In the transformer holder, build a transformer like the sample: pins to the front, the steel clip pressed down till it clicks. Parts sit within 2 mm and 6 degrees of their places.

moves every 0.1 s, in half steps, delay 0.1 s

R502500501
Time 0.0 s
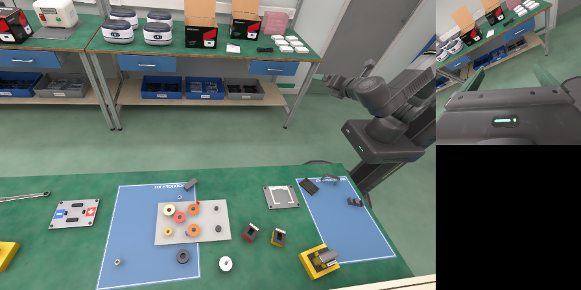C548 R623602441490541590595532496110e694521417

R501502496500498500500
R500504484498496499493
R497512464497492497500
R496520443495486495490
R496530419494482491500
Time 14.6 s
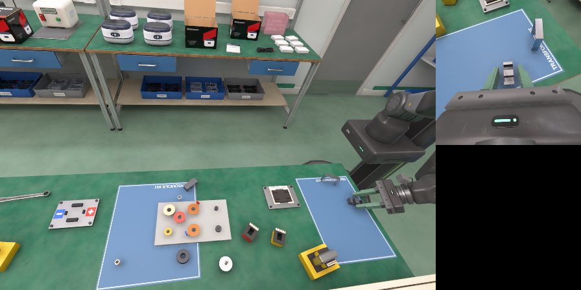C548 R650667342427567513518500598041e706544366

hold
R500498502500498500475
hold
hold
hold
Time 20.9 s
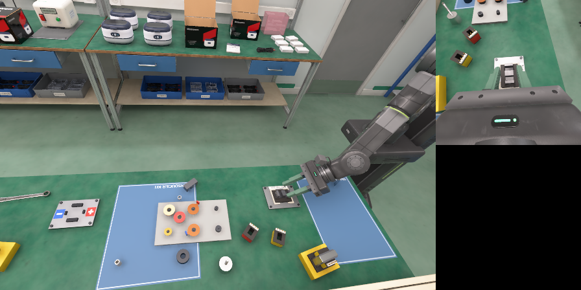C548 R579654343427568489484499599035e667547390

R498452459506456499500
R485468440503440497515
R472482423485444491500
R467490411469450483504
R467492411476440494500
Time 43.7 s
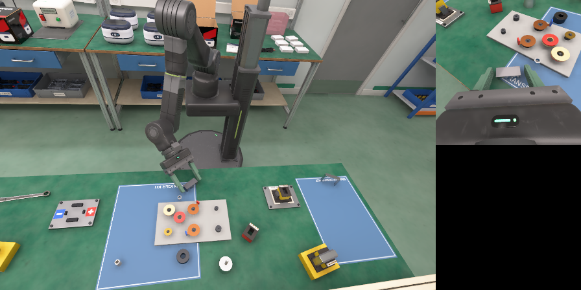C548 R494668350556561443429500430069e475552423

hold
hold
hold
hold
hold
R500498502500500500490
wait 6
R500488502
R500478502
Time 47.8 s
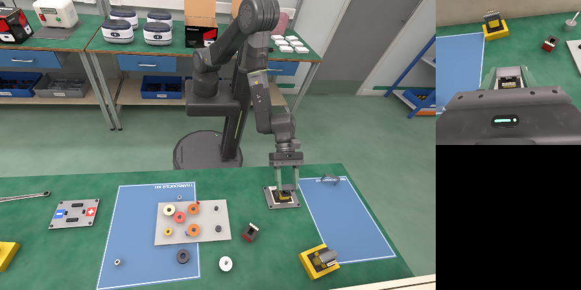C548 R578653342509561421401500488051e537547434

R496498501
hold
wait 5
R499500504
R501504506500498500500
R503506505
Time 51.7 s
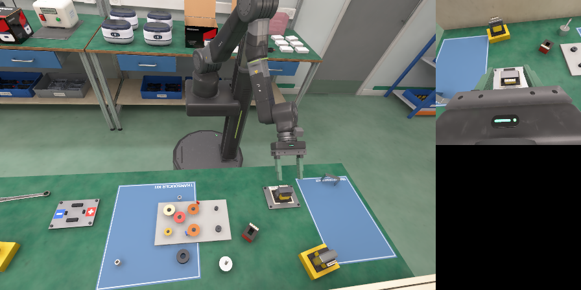C548 R578643347510561421401500487065e535539442

R499494502
hold
hold
B501500501
B501500510
B500500526
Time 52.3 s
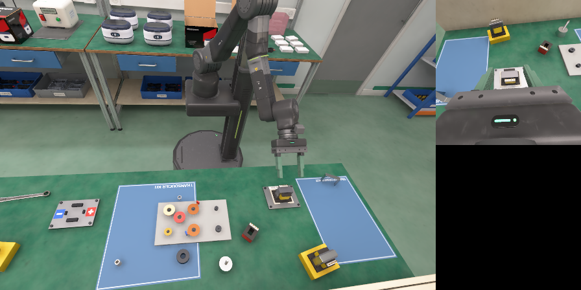C548 R579642348510561421401500487065e536539443

B500500543
B500500555
B500500562
B500500562
B500500557
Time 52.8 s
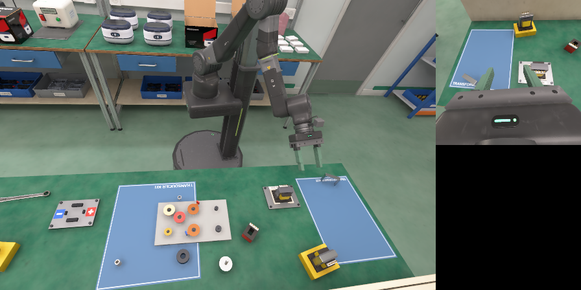C548 R607642362525561425405500469065e548539449

B500500546
B500500531
B500500513
hold
hold
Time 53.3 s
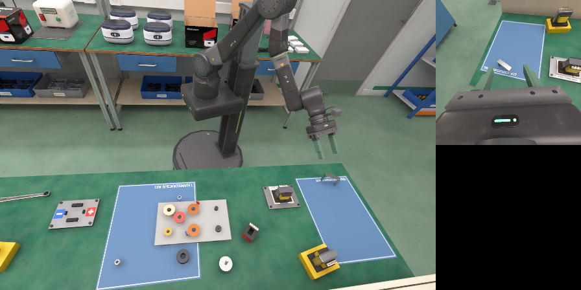C548 R624642375533561428409500458065e553539452

R503498497498504499500 B500500501
R509496494496510499503
R519494485491522498500
R524494479489532499506
R528500480490542501500
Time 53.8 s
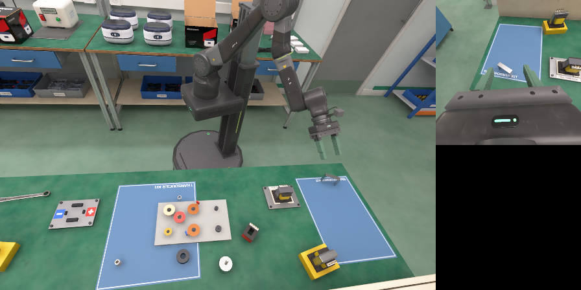C548 R627641372525557422405499468065e561544454

R527504483494550500508
R524508490500552500500
R520512497506550499500
R517520502510542498500
R516526500512534497500
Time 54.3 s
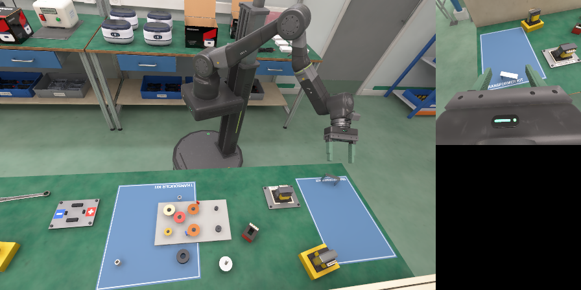C548 R634644369490557419401499512075e579559457

R512532497511526495500
R505538495509516496500
R500536492506508499500
R498530492502504500500
R497520495
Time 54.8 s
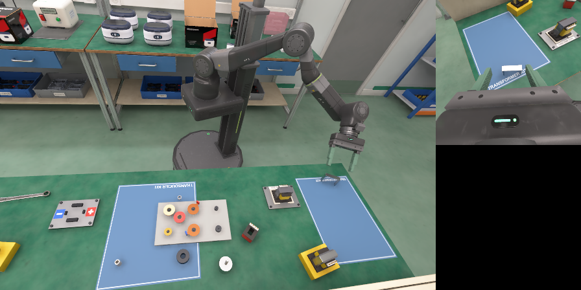C548 R637654367477564427404499529075e585570455

R495510497
hold
hold
hold
R490502494500502498500
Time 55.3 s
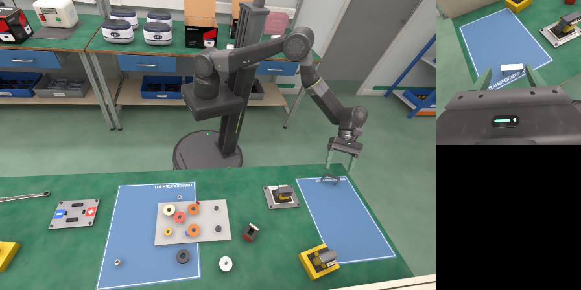C548 R636656367477564427404500529075e585571454

R482506488
R480510485500504500500
R484510487
R490514492
R494516493
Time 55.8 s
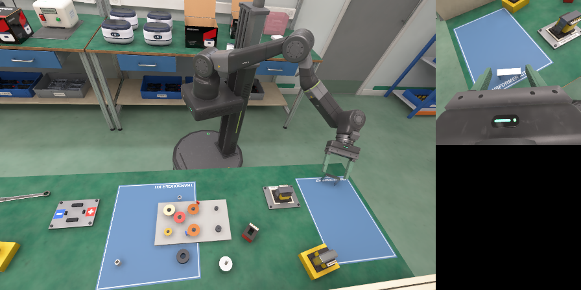C548 R633659363476564427405500531075e584573451

R495516495
R495514497
R496510499
R498508499
hold
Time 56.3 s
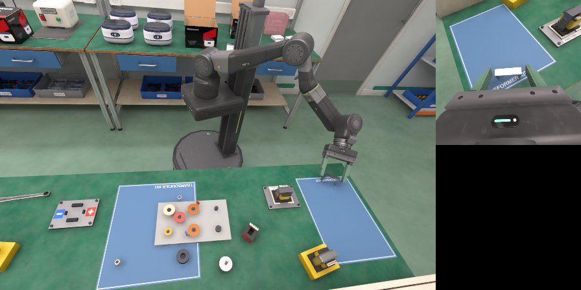C548 R633663362476564427405500531075e585575450

hold
R498498500500500500470
hold
hold
hold
hold
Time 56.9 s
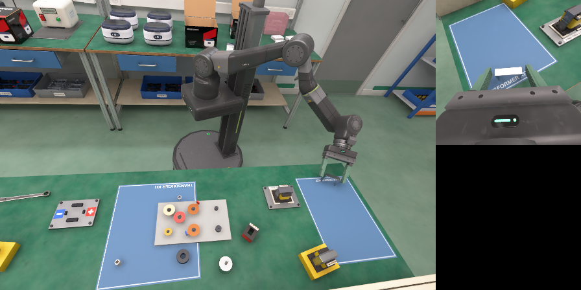C548 R633663362476564427405500531058e585576450

hold
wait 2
R496488501
R496478501
R498460500
R498444500
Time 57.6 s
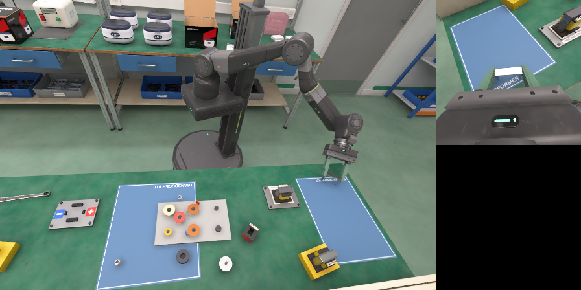C548 R633660362476564427405500531056e584573451

R496428499
R489422497500498500500
R473432490500494500500
R456446482498490500500
R433464472498484499500
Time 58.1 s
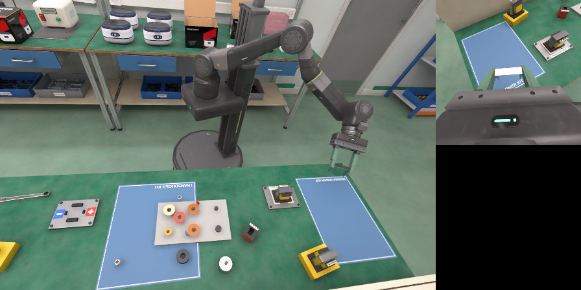C548 R629642360478564427404500528056e577560452

R412478465498478499500
R396488456498474500500
R387492455498470500500
R384498458500468500500
R386502465500470500500
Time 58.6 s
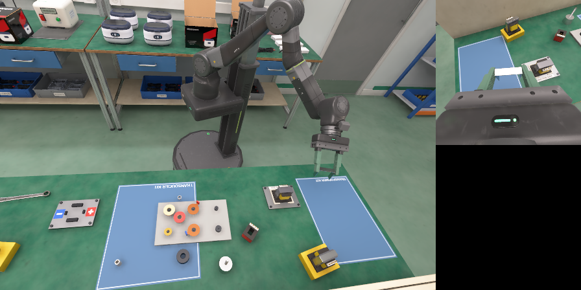C548 R604638349496563422400500505056e554544445

R403514475502474500500
R424526484502480500500
R449532493502486500500
R471530499502492500500
R488520501
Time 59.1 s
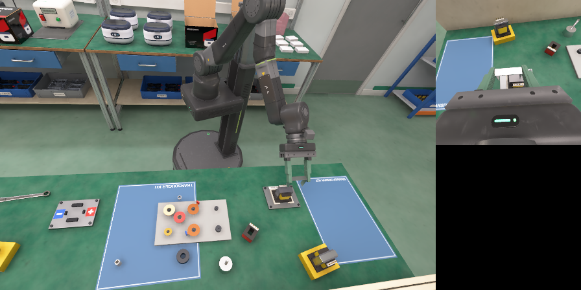C548 R583644344511564424401500486056e539541438

R496510501
R498504500
hold
hold
hold
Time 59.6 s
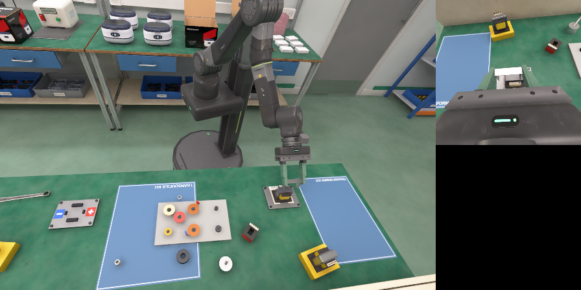C548 R582647344511564424401500486056e539541436

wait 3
R496498501
R492500500
R489502497
R487502497
R487502497500502500500
R487502497
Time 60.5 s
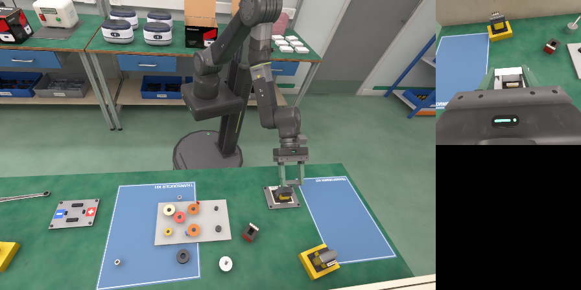C548 R580647343511564424401500486056e537542436

R491504498
R494506500
R496508501
R499508502
R499510502
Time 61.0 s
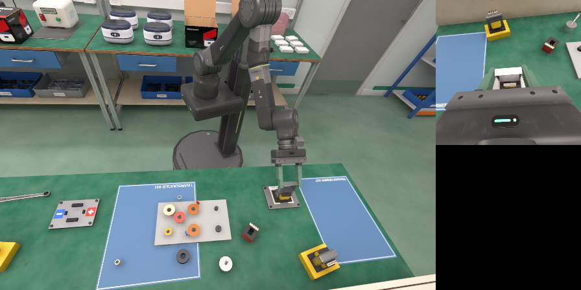C548 R579649342510564424401500487056e537543434

R498510500
R498510500
R498508500
R499508502
R498510500
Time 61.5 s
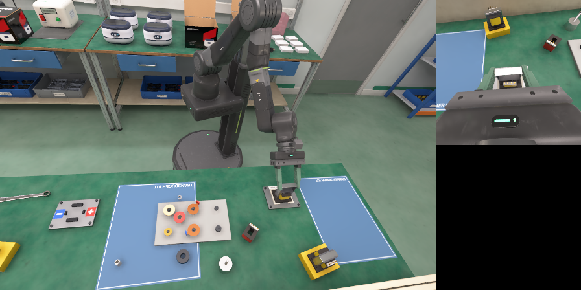C548 R579652342510564424401500487056e538544433

R498510500
R496508501
R497508503
R499510502
R498510500
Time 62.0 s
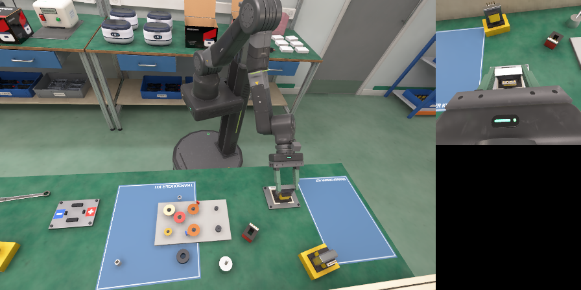C548 R579655342510564424401500487056e538546431

R498508500
R498508500
R499510502
R499510502
R498508500
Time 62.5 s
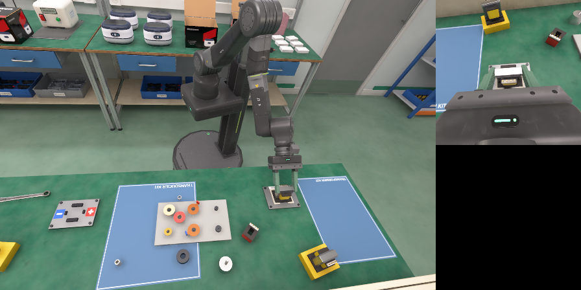C548 R579658342510564424401500487056e538548429

R498506500
hold
hold
R499506502
R498508500
R498510500
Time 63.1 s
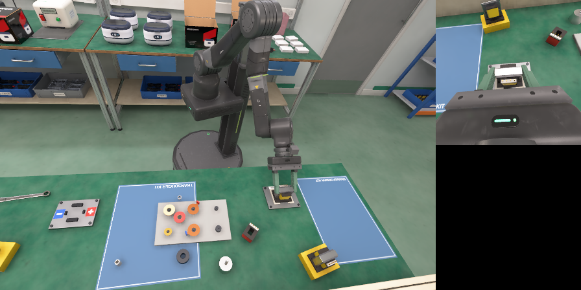C548 R579659342510564424401500487056e538548429

R498514500
R500516500
R500518500502500501500
hold
R498518500
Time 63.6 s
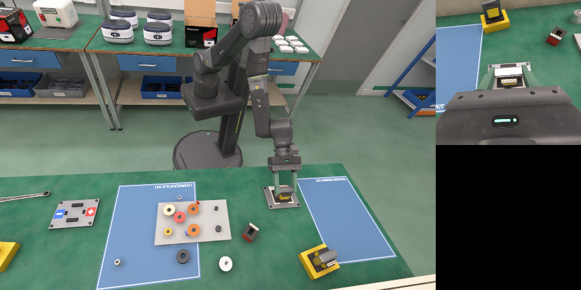C548 R579659342510563423401500487056e539549428

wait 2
R498508500
R498500500502500501514
R499498502
R499498502502500500500
hold
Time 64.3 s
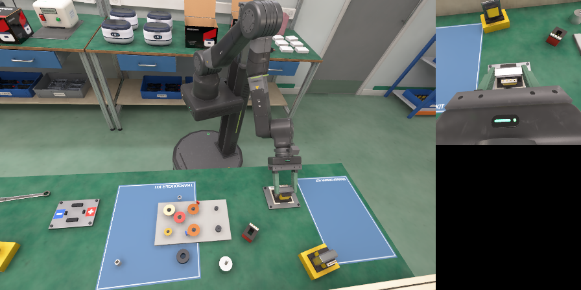C548 R579659342510564424401500487070e539548429

hold
hold
R497494503
R497486505
R498476509
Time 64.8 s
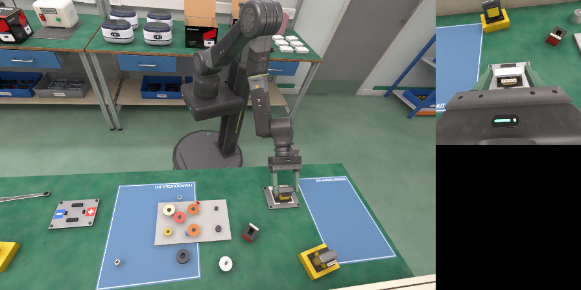C548 R579658343510564424401500487070e538547430

R498466515500500500513
R496454524
R494446533500500500530
R492440541
R493438547500500500516
